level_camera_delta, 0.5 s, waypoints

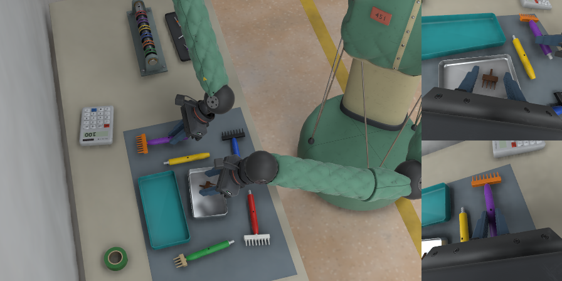R -148 1524 1047, -68 72 -13, -19 0 98, 17. L -45 1521 883, -71 68 18, 24 0 97, 54. Camera 1555, -2 83 56, 100 2 0

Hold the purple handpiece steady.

R531479490500471500483 L513473506495527490508
